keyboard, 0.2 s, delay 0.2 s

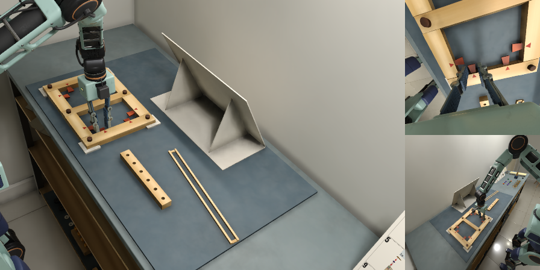R -236 932 1021, 5 100 -7, 79 0 61, 28. Base. Camera 974, 7 68 73, 99 -10 0

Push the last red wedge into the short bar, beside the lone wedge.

> a9 r22 w13 i1 q9 j1 z18
